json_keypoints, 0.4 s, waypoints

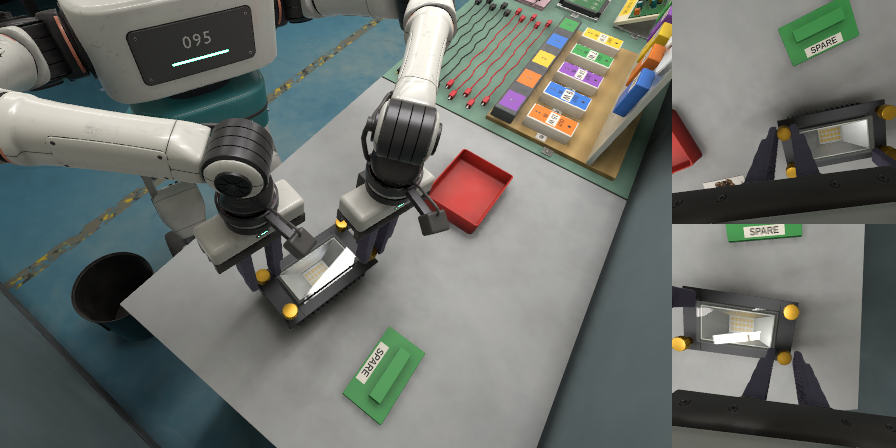R 507 -71 74, 0 0 -100, 14 -99 0, 30. L 555 101 74, 0 0 -100, 8 -100 0, 21. Base. Camera 763 -142 613, -43 34 -84, 53 85 7
{"right": {"points": [506.8, -70.9, 193.7, 503.6, -46.5, 73.6, 510.5, -96.2, 73.8]}, "left": {"points": [554.2, 100.7, 193.6, 556.2, 80.1, 73.6, 552.9, 121.1, 73.6]}, "base": [0.0, 0.0, 0.000]}

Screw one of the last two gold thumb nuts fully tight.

{"right": {"points": [506.5, -71.4, 193.3, 484.6, -60.1, 73.2, 529.1, -83.2, 73.4]}, "left": {"points": [554.7, 101.1, 193.7, 547.1, 94.3, 73.7, 562.5, 107.1, 73.7]}, "base": [0.1, 0.0, 0.000]}
